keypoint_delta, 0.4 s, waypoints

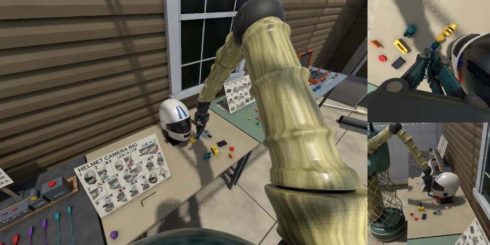R 111 669 709, 0 100 1, -83 -1 56, 6. Base. Head -15 40. Camera 1685, 0 64 77, 100 0 0

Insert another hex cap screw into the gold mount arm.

R492503498495501506505500499 B500500500
